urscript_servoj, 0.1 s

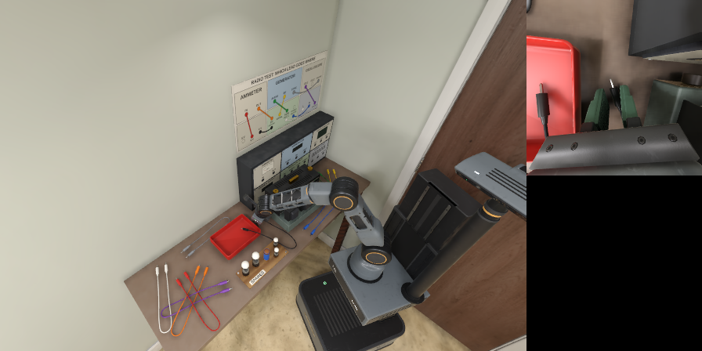R joints 36 29 97 -25 39 -151, 459 -355 21, 8 -39 -92, -74 -64 21, 20. Torso joints 365. Base. Camera 687 397 1039, -23 -69 -68, -95 31 1
servoj([0.6321, 0.5112, 1.6950, -0.4403, 0.6756, -2.6435])
rq_move(201)
set_torso([0.365])
set_base([0.000, 0.000, 0.0000])

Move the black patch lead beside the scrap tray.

servoj([0.6301, 0.5142, 1.6939, -0.4408, 0.6743, -2.6401])
rq_move(186)
set_base([0.000, 0.000, 0.0003])
